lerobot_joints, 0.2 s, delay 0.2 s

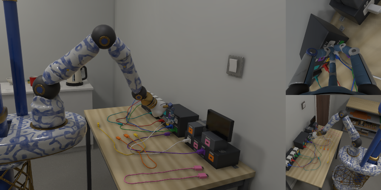R joints 32 43 29 115 14 -25 145, 662 -67 94, 77 -2 -64, -64 -1 -77, 4, tips 0 -6 142, 11 4 145, -11 4 145. Torso joints 513. Base. Camera 59 -1050 547, 38 88 -27, 92 -39 4
{"j1.pos": 32.0, "j2.pos": 43.4, "j3.pos": 28.7, "j4.pos": 114.8, "j5.pos": 14.2, "j6.pos": -24.7, "j7.pos": 145.4, "grip.pos": 3, "thumb_x.pos": 0.0, "thumb_y.pos": -5.9, "thumb_z.pos": 141.9, "index_x.pos": 11.1, "index_y.pos": 3.6, "index_z.pos": 144.8, "middle_x.pos": -11.5, "middle_y.pos": 3.6, "middle_z.pos": 144.5, "t1.pos": 512.9, "forward.pos": 0.0, "left.pos": 0.0, "turn_left.pos": 0.0}

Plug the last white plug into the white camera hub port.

{"j1.pos": 31.1, "j2.pos": 44.7, "j3.pos": 28.3, "j4.pos": 112.6, "j5.pos": 14.5, "j6.pos": -24.4, "j7.pos": 145.0, "grip.pos": 10, "thumb_x.pos": 0.0, "thumb_y.pos": 6.4, "thumb_z.pos": 133.2, "index_x.pos": -17.0, "index_y.pos": -10.1, "index_z.pos": 122.7, "middle_x.pos": 16.7, "middle_y.pos": -10.0, "middle_z.pos": 123.5, "t1.pos": 512.9, "forward.pos": 0.2, "left.pos": 0.0, "turn_left.pos": 0.0}
